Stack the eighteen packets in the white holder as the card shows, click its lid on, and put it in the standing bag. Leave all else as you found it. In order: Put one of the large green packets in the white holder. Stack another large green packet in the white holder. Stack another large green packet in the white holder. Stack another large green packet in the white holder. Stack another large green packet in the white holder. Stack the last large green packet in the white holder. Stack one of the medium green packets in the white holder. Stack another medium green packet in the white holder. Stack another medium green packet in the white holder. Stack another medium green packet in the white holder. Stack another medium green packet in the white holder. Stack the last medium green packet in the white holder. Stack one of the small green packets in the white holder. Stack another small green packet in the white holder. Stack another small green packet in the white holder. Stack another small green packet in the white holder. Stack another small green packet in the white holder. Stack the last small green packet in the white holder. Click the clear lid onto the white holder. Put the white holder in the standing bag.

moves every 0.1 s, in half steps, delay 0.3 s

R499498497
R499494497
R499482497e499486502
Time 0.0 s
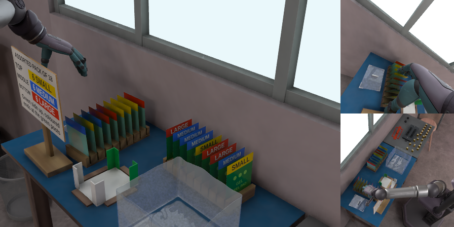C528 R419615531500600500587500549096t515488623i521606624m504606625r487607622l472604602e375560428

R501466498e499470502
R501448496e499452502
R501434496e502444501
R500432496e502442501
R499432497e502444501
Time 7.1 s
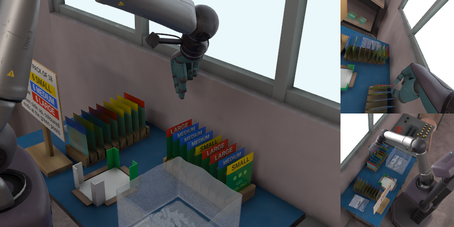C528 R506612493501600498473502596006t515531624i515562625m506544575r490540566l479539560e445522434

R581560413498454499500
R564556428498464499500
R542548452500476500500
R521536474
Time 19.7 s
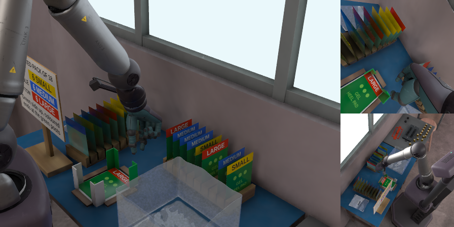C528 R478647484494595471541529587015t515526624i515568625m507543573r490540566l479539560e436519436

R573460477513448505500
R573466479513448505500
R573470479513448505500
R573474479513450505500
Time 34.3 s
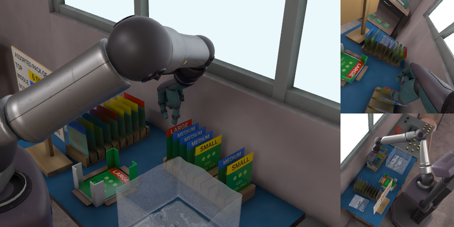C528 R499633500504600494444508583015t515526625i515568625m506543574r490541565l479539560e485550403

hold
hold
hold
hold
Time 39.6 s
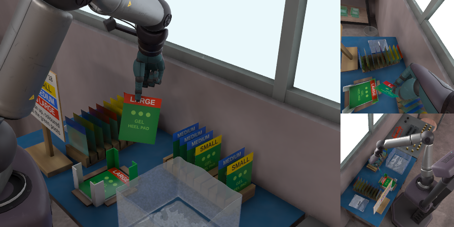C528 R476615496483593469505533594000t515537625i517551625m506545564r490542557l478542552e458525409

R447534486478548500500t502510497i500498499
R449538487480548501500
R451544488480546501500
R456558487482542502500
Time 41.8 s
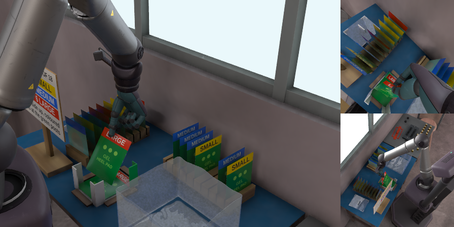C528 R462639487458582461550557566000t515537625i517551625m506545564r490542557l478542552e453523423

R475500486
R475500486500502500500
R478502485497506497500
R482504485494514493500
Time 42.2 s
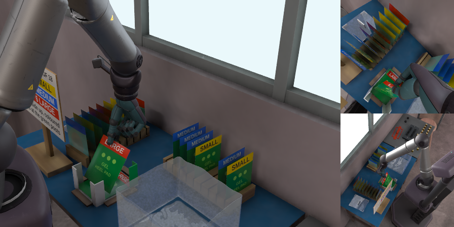C528 R460642483457582461550557565000t515537625i517551625m506545564r490542557l478542552e453523422

R487506484489522489500
R491508486487524489500
R494508489487524489500
hold
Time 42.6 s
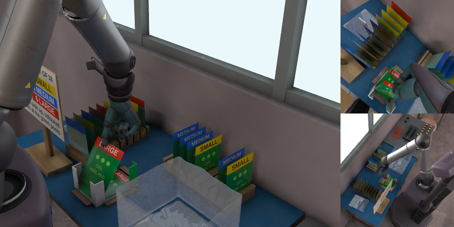C528 R457643481457582461552557563000t515537625i517551625m506545564r490542557l478542552e450521422

R496502494496510494500
hold
hold
hold
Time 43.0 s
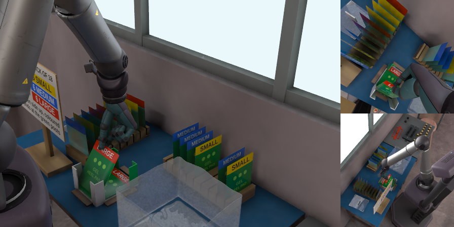C528 R455644480457582461563558552000t515537625i517551625m506545564r490542557l478542552e447520426

hold
R497506497501496496500t501508497i500498499
R495514496502494494500t500503499i500499500
R499524502504492489500t500499500i500501500
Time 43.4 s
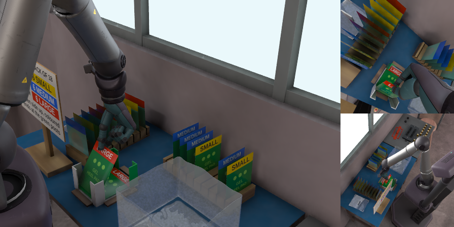C528 R455644480457582462565557551000t515537625i517551625m506545564r490542557l478542552e446520426

R507530509504490484500t500497500i499503501
R516538515505490481500t500495500i499505501
R519546518505488481500t501484499i498521500m500499504r500499504l500499502
R519550518506490479500t500487499i498521500m500500506l501498505
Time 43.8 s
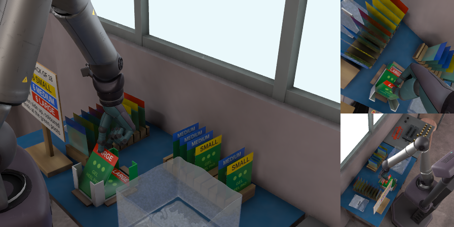C528 R455647480462584462565554553000t515536625i517552626m506545564r490542557l478542552e446520427

R517554517508490479500t500495499i499514499m500501505l500499503
R513554511507492481500t500502500i500501499m500501504r500500502l500500503
R508554507506492483500r500500502l500500502
R505548504508494484500m500500502
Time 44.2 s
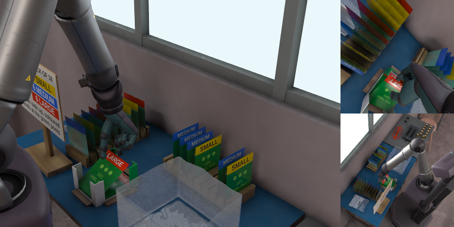C528 R459654483473588462567546558019t515523624i515570626m506544569r490541561l478540556e446522434

R503540503507496488500m500500502r500500502l501500501
R505528504505498491500r500500502l501500501e482514542
R508518507e496512526
R514510509503500497500m500499501r500500502e500510517
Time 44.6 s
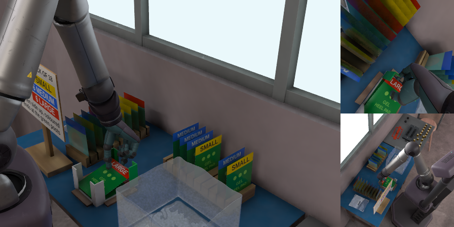C528 R461663485483592464569537563016t515526624i515569626m506545572r490541563l478540558e443525445

R513502511504500495500r500499501l500499501e498504510
R508488507m500499501r500499501e498496495
R505472504501496498500e501486475
R503454503500486500500e508478452
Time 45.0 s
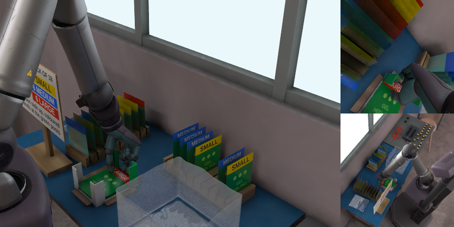C528 R462666486486593466569534564015t515526624i515568626m506544573r490541565l479540559e441527450

R502442507499474502500
R500446511499462502500
R500458517499454504500
R500470517499450504500
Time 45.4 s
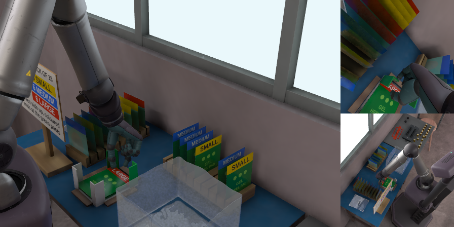C528 R463662488488593466567533566015t515526624i515568626m506543574r490540566l478539560e441526447

R499474519499448504500
R500476517499448504500
R500476517499448504500
R500474517499448504500
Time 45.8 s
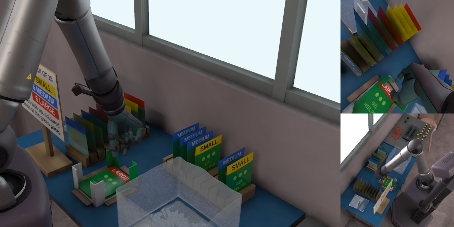C528 R464655490495593463549534580015t515526624i515568626m506543574r490540566l478539560e445523439

R500474517499448504500
R498476516499446504500
R501476515499446504500
R501476515499446504500
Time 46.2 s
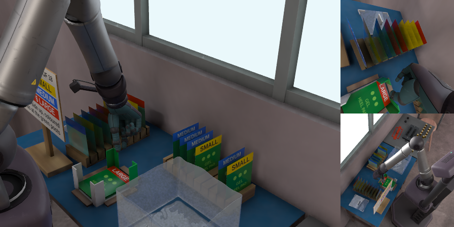C528 R464652493504592462524536590015t515526624i515568626m506543574r490540566l478539560e451524433

R501476515499448504500
R501476515497448503500
R501476515497448501500e552534475
R500476517499446504500e552536477
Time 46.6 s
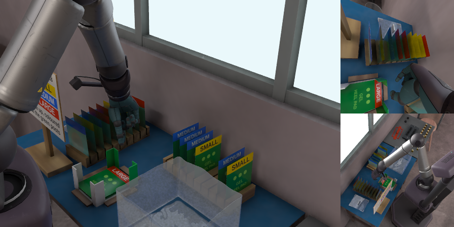C528 R465648496513592463496537593015t515526624i515568626m506543574r490540566l478539560e459527427

R501474515499446504500e551538479
R501474515499448504500e547538484
R501476515499448504500
R501476515499448504500
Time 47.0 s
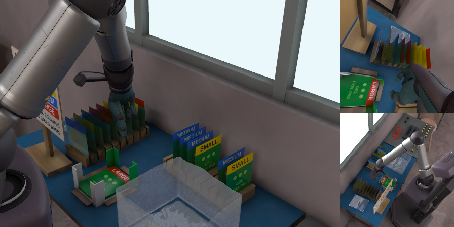C528 R465645499522592467469538587015t515526624i515568626m506543574r490540566l478539560e467532423

R501476515497448503500
R500476517497448503500
R501478520497446503500
R500480522499446504500
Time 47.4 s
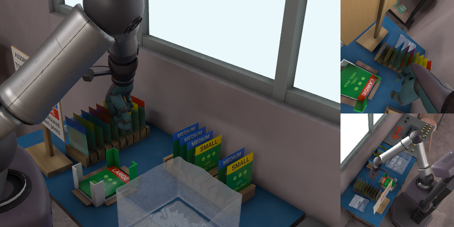C528 R466641502529592474445538574015t515526624i515568626m506543574r490540566l478539560e474538421

R503482525499446504500
R504482527499448504500
R503484531499448504500
R504486534497448503500
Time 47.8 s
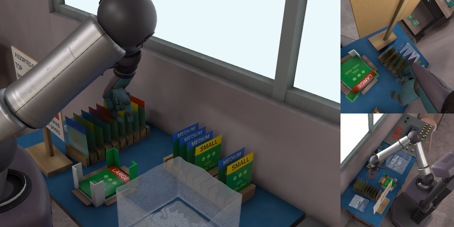C528 R466637506534592482425538554015t515526624i515568626m506543574r490540566l478539560e479544422

R505488536497448503500e519546546
R506488541497448503500
R507490543499448504500
R506492545499448504500
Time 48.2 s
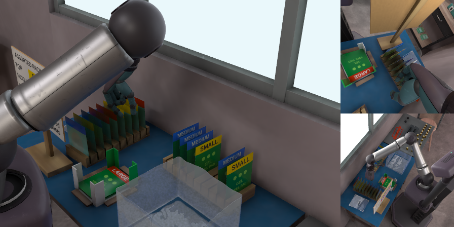C528 R467635512536593491412537530015t515526624i515568626m506543574r490540566l478539560e483550427

R508492546499448502500
R508492546497448501500
R507492548497448501500
R507492548497448503500
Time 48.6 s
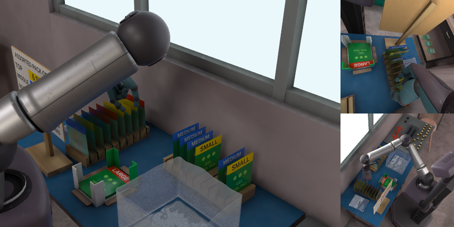C528 R468634519536593500407535504015t515526624i515568626m506543574r490540566l478539560e485557435

R507494548499448504500
R509494549499446504500
R509494549499446504500e476538568
R509492549497448503500e472538568
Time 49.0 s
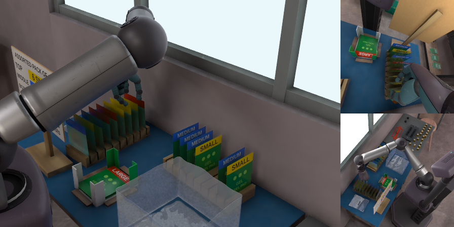C528 R469633527533594509409534477015t515526624i515568626m506543574r490540566l478539560e483562445

R509494549497448501500
R508494546497450501500
R508500541499454502500
R506510530499466502500
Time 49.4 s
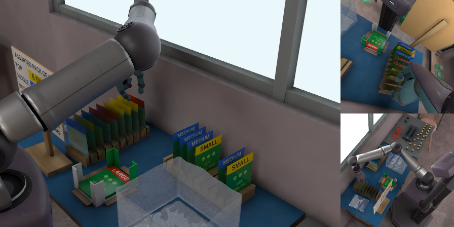C528 R471632536527595516419532451015t515526624i515568626m506543574r490540566l478539560e480568455

R502522518
R502520507500490500500
hold
hold
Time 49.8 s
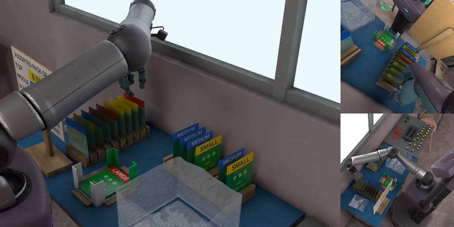C528 R472633543521595521432530433015t515526624i515568626m506543574r490540566l478539560e475572465

hold
hold
R495504496t500511500i501489500
R493512495501500498500t500504499i501495499m500500499r500500499
R494520498t499503500i500495500m500500501r501500500
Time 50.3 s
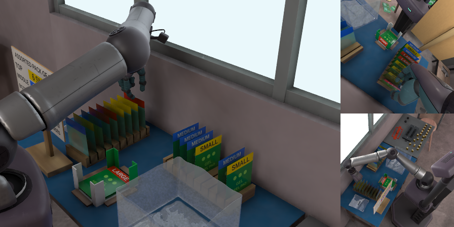C528 R472635544521595522434530431015t515526624i515568626m506543574r490540566l478539560e474573466

R500526500t500503500i500496500r500500501
R503528503t500502500m500500501
R505526504t500504500
R504518501t500502499i501496499m500500499r500500499
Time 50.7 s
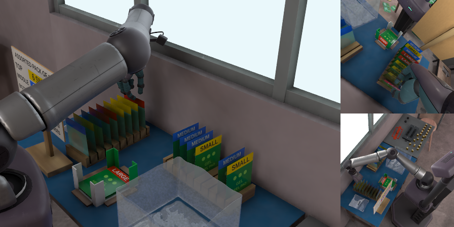C528 R471637543521595522434531431006t515531624i516562626m506543574r490540566l478539560e474574466

Rt500506498i501493497m500500497r500500497l501501498
Rt500501500i500498500m500500499r500500499l501500500
Rt500504499i500496499m500500499r500500499l500500499
Rt500504499m500500497r500500497l500500497
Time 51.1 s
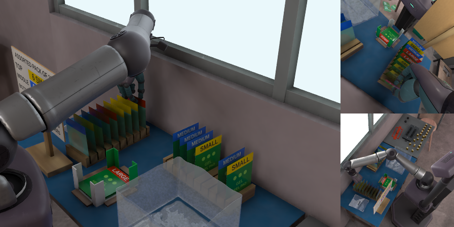C528 R472641544521595522434531431000t515535624i516556625m506543574r490540566l478539559e474576467

Rt501505498i501495498l501500497
Rm500500497r500500497l501501498
Rt500504499m500500497r500500497l501501498
Rm500500497l500500498
